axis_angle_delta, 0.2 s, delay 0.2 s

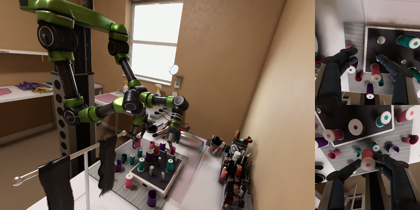R 491 -107 166, -1 -1 -100, -26 -97 1, 23, tips 0 -21 145, 12 20 146, -12 19 146. L 665 1 133, 9 3 -100, -11 -99 -4, 46, tips 0 32 145, 12 -31 147, -12 -31 147. Base. Camera 811 -703 593, -34 88 -32, 91 40 12

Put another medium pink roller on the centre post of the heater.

right position: 11.6 -0.1 0.8; rotation: -0.97 -0.24 -0.02 0.4; gripper: 0.8; thumb: 0.0 0.9 -0.3; index: 0.0 -0.8 -0.3; middle: 0.0 -0.8 -0.3
left position: -1.2 5.9 -2.2; rotation: -0.02 0.26 -0.97 18.9; gripper: 4.6; thumb: 0.0 0.0 0.0; index: 0.0 0.0 0.0; middle: 0.0 0.0 0.0
base: 0.0 0.0 0.0
